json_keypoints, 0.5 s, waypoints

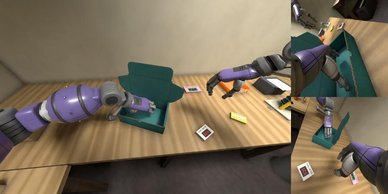R 460 -311 183, 0 0 -100, 49 87 0, 36, tips 15 22 124, 21 73 125, 4 72 125, -13 73 122. L 465 17 47, 34 -2 -94, -1 100 -2, 96, tips 15 12 123, 21 -104 125, 4 -106 126, -13 -107 122. Base. Head 0 46. Camera 163 0 475, 69 0 -72, 0 -100 0
{"right": {"points": [460.0, -310.7, 303.4, 446.3, -335.3, 183.5, 473.8, -286.7, 183.4], "thumb": [15.1, 21.5, 124.2], "index": [21.4, 72.5, 125.2], "middle": [3.9, 72.1, 125.0], "ring": [-12.9, 72.8, 121.8]}, "left": {"points": [424.9, 19.6, 160.0, 464.8, 75.5, 45.7, 466.2, -40.5, 48.4], "thumb": [15.0, 11.8, 123.1], "index": [20.9, -104.3, 124.7], "middle": [3.9, -106.4, 125.5], "ring": [-12.5, -106.8, 121.7]}, "base": [0.0, 0.0, 0.000], "head": [-0.001, 0.804]}

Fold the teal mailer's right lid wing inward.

{"right": {"points": [460.0, -310.8, 303.2, 446.5, -335.1, 183.3, 473.6, -287.1, 183.2], "thumb": [15.3, 21.6, 124.2], "index": [20.6, 72.0, 125.1]}, "left": {"points": [434.0, 16.9, 127.4, 474.0, 72.6, 13.2, 475.5, -43.3, 16.0], "thumb": [15.1, 12.0, 123.4], "index": [20.9, -105.5, 124.6], "middle": [4.0, -106.6, 125.5], "ring": [-12.5, -106.1, 121.6]}, "base": [-0.1, 0.1, 0.000], "head": [0.000, 0.804]}
